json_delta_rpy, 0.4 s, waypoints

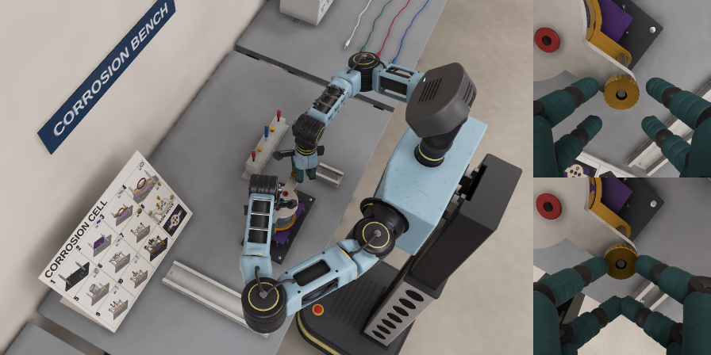R 348 20 1014, 0 0 -100, 68 -73 0, 19, tips 18 -18 130, 19 17 131, -19 4 126, -19 -5 126. L 355 231 1012, 0 0 -100, -64 76 0, 36, tips 19 26 131, 19 -26 131, -19 -26 131, -19 25 131. Base. Camera 49 750 2329, 25 -43 -87, -84 -54 3

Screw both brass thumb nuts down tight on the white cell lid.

{"right": {"position": {"x": 0.3, "y": 0.0, "z": 0.5}, "rotation": {"roll": 0.1, "pitch": 0.0, "yaw": -0.5}, "grip": 0.04, "thumb": {"thumb_x": 1.0, "thumb_y": 32.0, "thumb_z": -17.0}, "index": {"index_x": -4.0, "index_y": -46.0, "index_z": -38.0}, "middle": {"middle_x": 0.0, "middle_y": -31.1, "middle_z": -25.2}, "ring": {"ring_x": 0.0, "ring_y": 31.5, "ring_z": -25.2}}, "left": {"position": {"x": -0.8, "y": 5.6, "z": 1.4}, "rotation": {"roll": 0.1, "pitch": -0.3, "yaw": 19.6}, "thumb": {"thumb_x": 0.0, "thumb_y": 0.4, "thumb_z": 0.0}, "index": {"index_x": 0.0, "index_y": -0.1, "index_z": 0.4}, "middle": {"middle_x": 0.0, "middle_y": -0.5, "middle_z": 0.1}, "ring": {"ring_x": 0.0, "ring_y": 0.5, "ring_z": 0.1}}, "base": {"forward": 0.2, "left": -0.3, "turn_left": 0.0}}
